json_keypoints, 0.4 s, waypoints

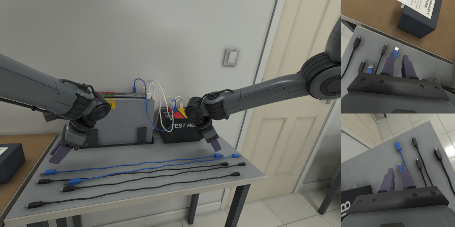R 371 -238 56, 1 -60 -80, -98 16 -13, 24. L 374 344 64, 2 59 -81, 98 16 14, 24. Base. Camera -144 156 405, 89 -30 -35, -29 -95 10
{"right": {"points": [370.0, -166.8, 152.2, 392.6, -241.8, 58.7, 349.8, -234.8, 53.0]}, "left": {"points": [372.0, 273.2, 160.8, 395.7, 347.7, 67.1, 353.0, 340.8, 61.0]}, "base": [0.0, 0.0, 0.000]}

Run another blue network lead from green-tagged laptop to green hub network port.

{"right": {"points": [365.9, -161.3, 132.0, 386.8, -245.9, 46.6, 343.1, -245.4, 46.6]}, "left": {"points": [366.9, 274.1, 132.1, 389.2, 358.3, 46.7, 345.5, 358.5, 46.6]}, "base": [-0.4, 0.2, 0.000]}
